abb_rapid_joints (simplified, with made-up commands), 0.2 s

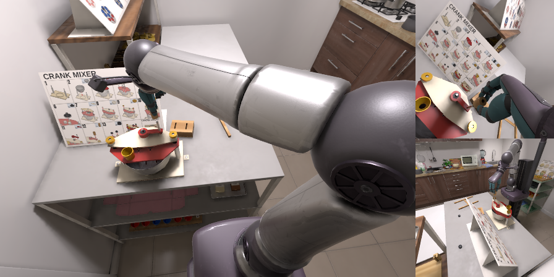R joints 4 4 44 97 -23 47 35, 453 267 253, 1 0 -100, 97 26 1, 14, tips 15 30 124, 24 60 126, 6 59 125, -10 43 56, -22 41 51. Torso joints 615. Base. Camera 16 146 634, 62 -7 -78, -11 -99 0
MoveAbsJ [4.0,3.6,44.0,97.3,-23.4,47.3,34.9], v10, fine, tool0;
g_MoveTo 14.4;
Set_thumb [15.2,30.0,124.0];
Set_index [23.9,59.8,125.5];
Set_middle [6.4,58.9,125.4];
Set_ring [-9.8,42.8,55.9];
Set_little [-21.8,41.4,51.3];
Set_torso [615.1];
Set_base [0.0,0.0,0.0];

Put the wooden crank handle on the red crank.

MoveAbsJ [3.9,3.7,44.0,97.5,-23.6,47.1,35.1], v10, fine, tool0;
g_MoveTo 0.1;
Set_thumb [15.4,39.7,121.3];
Set_index [22.6,56.5,124.4];
Set_middle [6.0,54.4,123.5];
Set_ring [-10.0,42.7,55.8];
Set_little [-21.5,41.4,51.3];
Set_base [0.0,0.1,0.0];
